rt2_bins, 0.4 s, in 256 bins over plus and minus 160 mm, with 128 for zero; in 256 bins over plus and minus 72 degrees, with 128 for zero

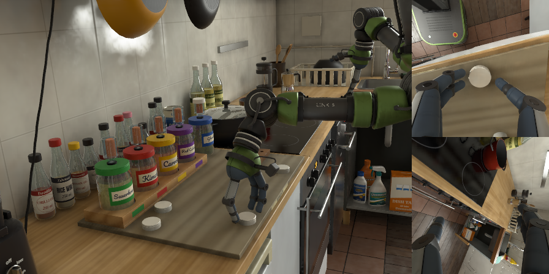R 351 -423 230, 61 -44 -65, 53 -38 76, 126, tips 0 -75 146, 12 74 147, -12 74 147. L 315 384 35, 0 0 -100, 16 99 0, 53, tips 0 36 145, 12 -34 147, -12 -35 147. Base. Camera -113 1100 460, 57 -77 -28, -81 -58 -6

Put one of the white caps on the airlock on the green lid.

0 128 128 128 128 128 128 0 128 128 128 128 128 128 128 128 128 128 128 125 128 128 128 147 128 128 128 128 128 128 128 128 128 128 128 128
